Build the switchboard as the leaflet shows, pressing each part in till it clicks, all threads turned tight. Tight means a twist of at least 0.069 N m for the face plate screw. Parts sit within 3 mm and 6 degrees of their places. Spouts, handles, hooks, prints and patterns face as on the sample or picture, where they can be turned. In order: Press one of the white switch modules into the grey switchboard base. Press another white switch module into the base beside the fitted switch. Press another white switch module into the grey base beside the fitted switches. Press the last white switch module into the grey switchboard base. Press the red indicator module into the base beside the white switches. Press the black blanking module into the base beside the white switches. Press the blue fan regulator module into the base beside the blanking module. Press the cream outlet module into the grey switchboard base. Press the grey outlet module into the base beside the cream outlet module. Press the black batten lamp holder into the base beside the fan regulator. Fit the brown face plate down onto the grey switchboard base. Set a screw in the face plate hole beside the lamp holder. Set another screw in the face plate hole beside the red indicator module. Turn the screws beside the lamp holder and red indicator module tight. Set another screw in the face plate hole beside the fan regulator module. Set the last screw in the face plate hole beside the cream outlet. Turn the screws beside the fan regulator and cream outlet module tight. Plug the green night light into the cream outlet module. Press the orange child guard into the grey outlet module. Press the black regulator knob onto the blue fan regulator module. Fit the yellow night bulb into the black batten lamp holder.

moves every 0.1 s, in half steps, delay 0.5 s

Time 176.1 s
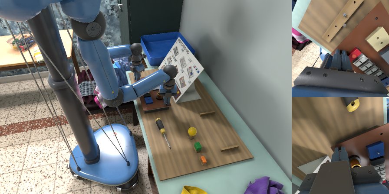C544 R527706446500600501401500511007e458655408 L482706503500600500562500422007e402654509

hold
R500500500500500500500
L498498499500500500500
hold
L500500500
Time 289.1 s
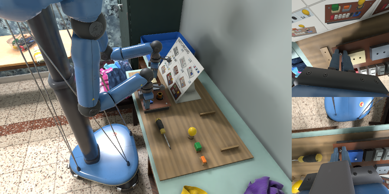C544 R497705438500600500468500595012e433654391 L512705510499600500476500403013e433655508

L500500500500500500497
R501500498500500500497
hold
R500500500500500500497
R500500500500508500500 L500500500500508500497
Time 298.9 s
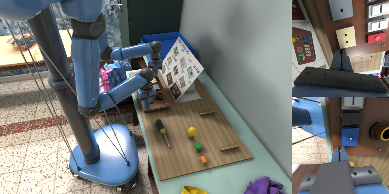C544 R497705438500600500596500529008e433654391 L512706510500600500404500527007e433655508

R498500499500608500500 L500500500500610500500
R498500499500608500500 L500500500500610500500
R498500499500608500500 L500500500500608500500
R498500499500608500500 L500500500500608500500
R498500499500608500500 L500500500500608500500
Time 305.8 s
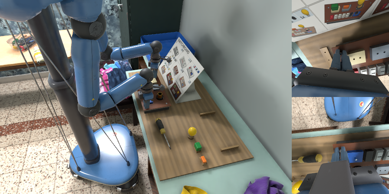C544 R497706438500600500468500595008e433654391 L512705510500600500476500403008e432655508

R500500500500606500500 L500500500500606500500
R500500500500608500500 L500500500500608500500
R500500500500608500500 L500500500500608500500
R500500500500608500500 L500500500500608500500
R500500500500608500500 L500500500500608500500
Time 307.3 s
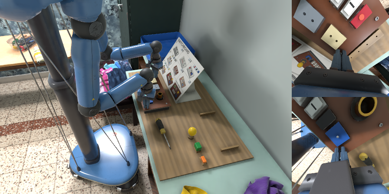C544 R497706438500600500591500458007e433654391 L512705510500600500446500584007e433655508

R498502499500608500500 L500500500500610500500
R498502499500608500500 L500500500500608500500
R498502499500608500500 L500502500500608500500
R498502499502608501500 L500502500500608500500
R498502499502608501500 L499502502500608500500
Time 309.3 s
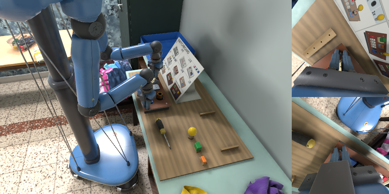C544 R497706438500600500416500554013e433654391 L512706510500600500582500443013e433655508

R500478500500432500500 L500478500500432500500
R500494500500406500500 L500492500500406500500
R500500500500394500500 L500500500500394500500
R500500500500390500500 L500500500500392500500
R500500500500390500500 L500500500500392500500
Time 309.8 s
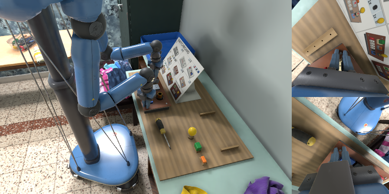C544 R497704438500600500411500546013e433654391 L512703510500600500587500451013e433655508

R498500499500392500500 L500500500500392500500
R498500499500392500500 L500500500500390500500
R500498500500392500500 L500500500500390500500
R500498500500392500500 L500500500500392500500
R500500500500392500500 L500500500500392500500
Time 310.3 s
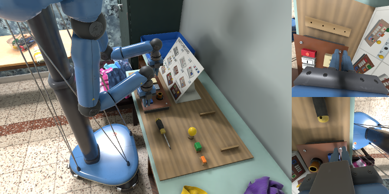C544 R497702438500600500410500456013e433654391 L512702510500600500592500540013e433655508

R500500500500392500500 L500498500500392500500
R500500500498390499500 L500498500500392500500
R500500500498390499500 L500500500500392500500
R500500500500392500500 L498500499500392500500
R500500500500392500500 L498500499500390500500
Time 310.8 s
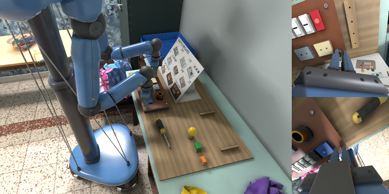C544 R497702438500600500492500400013e433654391 L512702510500600500511500599013e433655508

R500500500500392500500 L500500500500390500500
R500500500500390500500 L500500500500392500500
R500498500500390500500 L500500500500392500500
R500498500500392500500 L500500500500390500500
R500500500500392500500 L500498500500392500500
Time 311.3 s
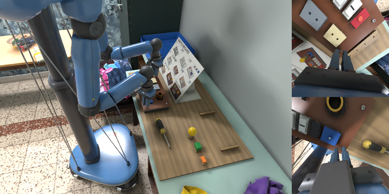C544 R497702438500600500582500443013e433654391 L512702510500600500420500560013e433655508

R500500500500392500500 L500498500500392500500
R500500500500392500500 L500500500500394500500
R500500500500392500500 L500500500500408500500
R500500500500394500500 L500502500500428500500
R500500500501404498500 L500512500502452501500
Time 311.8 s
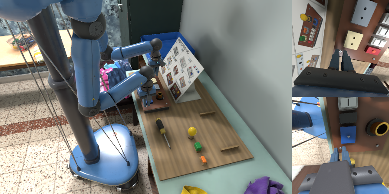C544 R497702438500600500585500552013e433654391 L512702510500600500413500451013e433655508

R500502500501420498500 L498520499502474501500
R498512499500438500500 L499516497500488500500
R498520499500456500500 L500510500
R500518500500478500500
R500510500 L500500500
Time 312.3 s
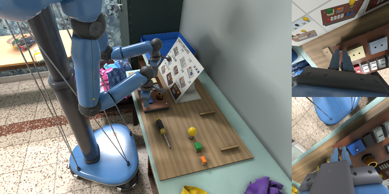C544 R497702438500600500510500599013e433654392 L512702510500600500468500405013e433655508

hold
hold
R500500500500500500495 L500500500501500498495
hold
R500498500500500500495 L500500500500500500495
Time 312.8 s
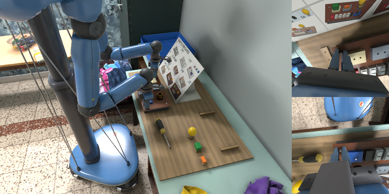C544 R497706438500600500468500595013e432654391 L512706510499600500477500403013e433655508

hold
R500498500500500500497
L499500502500500500497
hold
hold
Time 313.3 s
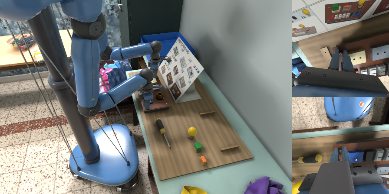C544 R497706438500600500468500595008e432654391 L512706510500600500477500403012e432655508

hold
R500498500500500500497 L500500500500500500497
R500498500500508500500 L500500500500508500500
R500498500500546500500 L500500500500546500500
R500498500500588500500 L499500502500588500500
R500500500500606500500 L499500502500606500500
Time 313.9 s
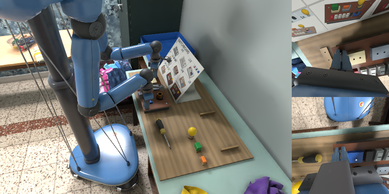C544 R497706438500600500468500595008e432654391 L512705510500600500476500403007e433655508

R500500500500608500500 L499500502500608500500
R501500498500608500500 L499500502500608500500
R501500498500608500500 L500500500500608500500
R501500498498610499500 L500500500500608500500
R501500498499610502500 L499500502500608500500
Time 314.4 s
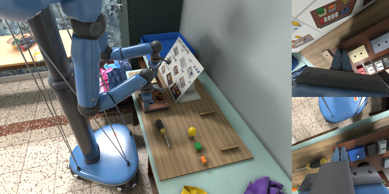C544 R497706438500600500503500600007e432654391 L512705510500600500444500417007e433655508

R501500498499608502500 L499500502500610500500
R499500497500608500500 L499500502501610498500
R499500497498608499500 L499500502501608498500
R499500497497608501500 L499500502500608500500
R499500497499610502500 L499500502502608501500
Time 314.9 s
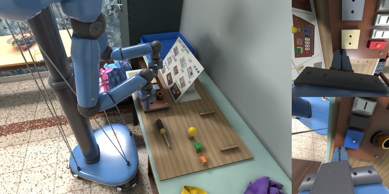C544 R497706438500600500592500539008e432654391 L512706510500600500401500516007e433655508

R499500497500610500500 L499500502502608501500
R499500497500608500500 L499500502500608500500
R498500499500608500500 L499500502500608500500
R498500499499608502500 L499500502500610500500
R498500499499608502500 L499500502500610500500
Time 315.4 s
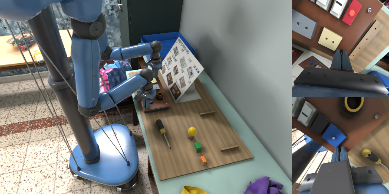C544 R497706438500600500586500449007e433654391 L512706510500600499455501589007e433655508

R498500499500610500500 L499500502501608498500
R498500499500610500500 L499500502501608498500
R498500499500608500500 L499500502502608501500
R498500499500608500500 L499500502502608501500
R498500499500608500500 L499500502500608500500
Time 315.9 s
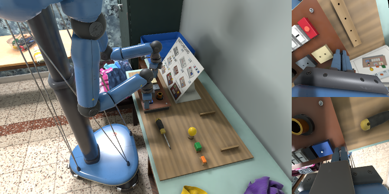C544 R497706438500600500499500400007e433654391 L512706510500600500555501583007e433655508

R498500499499608502500 L499500502500602500500
R497500501500608500500 L499500502500570500500
R499500502500604500500 L499500502500534500500
R500500500500582500500 L499500502501512498500
R500500500500554500500
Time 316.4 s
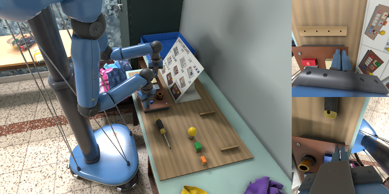C544 R497706438501600500408501461007e432654391 L512706510500600500599500484007e433655508

R500500500500526500500
R500500500500508500500
hold
hold
R500500500500500500505 L499500502500498500506
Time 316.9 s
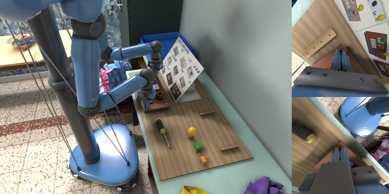C544 R497706438500600500410500543007e433654391 L512706510500600500582500443007e432655508

hold
hold
L499500502502500501500
hold
hold
R500492500500490500500 L501492498500490500500
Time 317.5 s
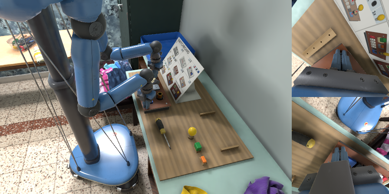C544 R497706438500600500416500554007e433654391 L512706510500600500582499443007e432655508

R500476500500476500500 L501478498500474500500
R499474502500450500500 L500476500500450500500
R499486502500418500500 L500486500500418500500
R500496500500398500500 L500496500500398500500
R500500500500392500500 L500500500500392500500
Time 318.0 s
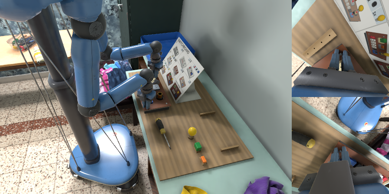C544 R497706438500600500415500553012e432654391 L512706510500600500583500444013e432655508

R500500500500392500500 L500500500500392500500
R500500500500390500500 L500500500500392500500
R500500500500390500500 L500500500500390500500
R500500500500392500500 L500500500500390500500
R500500500500392500500 L500498500500392500500
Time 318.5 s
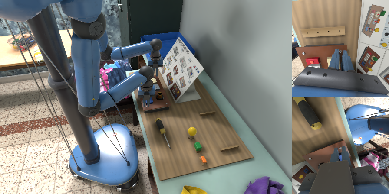C544 R497702438500600500403500476012e433654391 L512702510500600500598500520013e433655508

R500500500500392500500 L500498500500392500500
R498500499500392500500 L500500500500392500500
R498498499500392500500 L500500500500392500500
R500498500498392499500 L500500500500392500500
R500500500498390499500 L500500500500390500500
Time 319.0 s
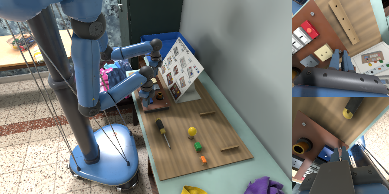C544 R497702438500600500462500407012e433654391 L512702510500600500541500591013e433655508

R500500500500390500500 L500500500500390500500
R500500500500392500500 L498500499500392500500
R500500500500392500500 L498498499500392500500
R500500500500392500500 L500498500501392498500
R500498500500392500500 L500500500501392498500
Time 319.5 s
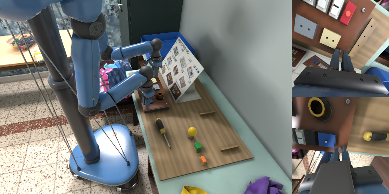C544 R497702438500600500561500421012e433654391 L512702510500600500442500582013e433655508

R500498500500390500500 L500500500500392500500
R500500500500390500500 L500500500500390500500
R500500500500392500500 L500500500500390500500
R500500500500392500500 L500500500500400500500
R500500500500392500500 L500498500500416500500
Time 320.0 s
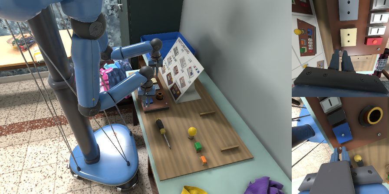C544 R497702438500600500599500513012e433654391 L512702510500600500400500491013e433655508

R500500500500398500500 L500506500500440500500
R500500500500412500500 L500518500500464500500
R500506500501430498500 L498522499500482500500
R500518500501448498500 L500514500
R498522499500468500500 L500506500
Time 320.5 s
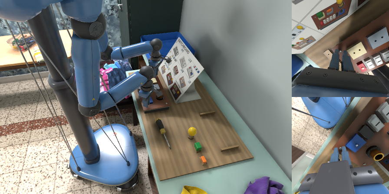C544 R497702438500600500538500592012e433654391 L512702510500600500453500412013e433655508

R500514500500486500500
hold
R500502500
R500500500500502500487 L500500500500500500487
hold
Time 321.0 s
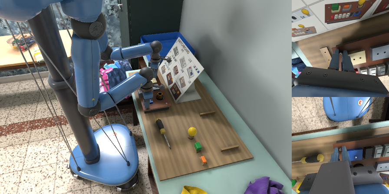C544 R497705438500600500471500596012e433654391 L512706510500600500477500403013e433655508

hold
hold
hold
hold
R500500500500506500500 L500498500500508500500
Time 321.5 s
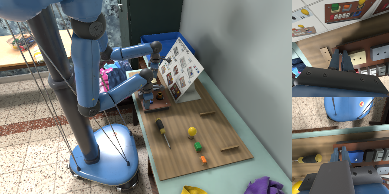C544 R497706438500600500468500595012e433654391 L512706510500600500476500403011e433655508

R500500500500546500500 L500498500500546500500
R500500500500588500500 L499498502500588500500
R500500500500604500500 L499498502500606500500
R500500500500608500500 L499498502500608500500
R500500500500610500500 L500498500500608500500
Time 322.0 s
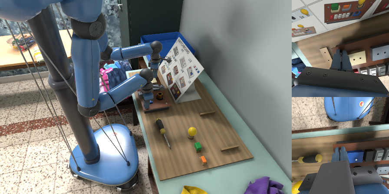C544 R497706438500600500470500595007e433654391 L512706510500600500474500403007e433655508

R500500500500610500500 L500498500500608500500
R498500499500610500500 L500498500500608500500
R498500499500610500500 L499498502500608500500
R500500500500610500500 L499498502500610500500
R498500499499610502500 L499498502500610500500
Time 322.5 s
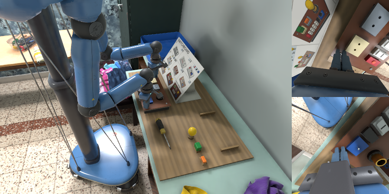C544 R497706438500600500551500586007e433654391 L512706510500600500410500456007e433655508

R498500499500608500500 L500498500500608500500
R500500500500608500500 L500498500500608500500
R500500500500610500500 L500498500500608500500
R500500500500610500500 L500498500500610500500
R500500500500610500500 L499498502500610500500
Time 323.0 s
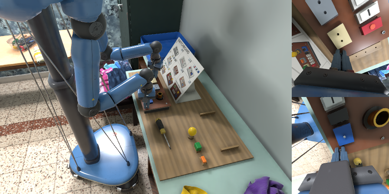C544 R497706438500600500600500498007e432654391 L512706510500600500417500555007e432655508

R500500500500610500500 L499498502500608500500
R500500500500610500500 L499498502500608500500
R500500500500608500500 L500498500500608500500
R500500500501608498500 L500498500500610500500
R500500500501610498500 L500498500500610500500
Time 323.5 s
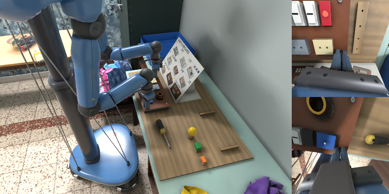C544 R497706438500600500549500413007e433654391 L512706510500600500506500600007e432655508

R500500500500610500500 L500498500500608500500
R500500500500610500500 L500498500501610498500
R500500500500610500500 L500498500501610498500
R500500500500610500500 L500498500500604500500
R498500499500610500500 L500498500500570500500
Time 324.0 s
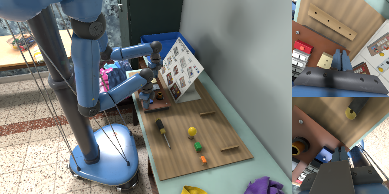C544 R497706438500600500449500414007e433654391 L512706510500600500589500545008e433655508

R498500499500604500500 L500500500500534500500
R498500499500582500500
R498500499500554500500 L500500500500504500500
R500500500500526500500
R500500500500508500500
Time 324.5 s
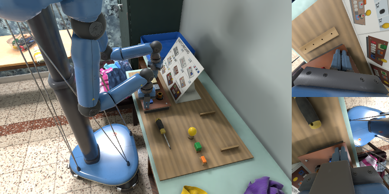C544 R497706438500600500400500501007e433654391 L512706510500600500587500451007e433655508

hold
hold
R500500500500500500510 L498500499500500500510
R500500500500500500506 L498500499500500500506
hold
